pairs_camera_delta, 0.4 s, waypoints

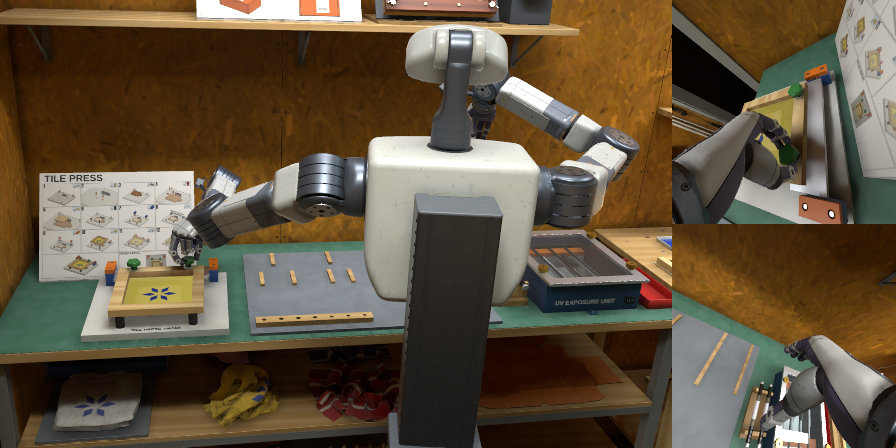R 347 -194 1842, -4 93 36, 4 -36 93, 96, tips 15 -12 123, 21 106 124, 4 106 125, -13 107 122, -28 104 102. L -391 90 1878, -4 93 35, 78 -19 59, 29, tips 15 -25 124, 24 -69 125, 7 -69 125, -10 -40 64, -21 -39 58. Base. Camera 869, 4 -93 -36

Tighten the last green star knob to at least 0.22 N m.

R: position x=+0 y=+0 z=+0 | L: position x=-2 y=+0 z=+0 rotation rx=-1.2 ry=+30.9 rz=+11.9 grip=-16 thumb thumb_x=+1 thumb_y=-19 thumb_z=-5 index index_x=-1 index_y=+10 index_z=-2 middle middle_x=-1 middle_y=+9 middle_z=-2 ring ring_x=+0 ring_y=+0 ring_z=-4 little little_x=+0 little_y=-1 little_z=-4 | base forward=+0 left=+0 turn_left=+0.0
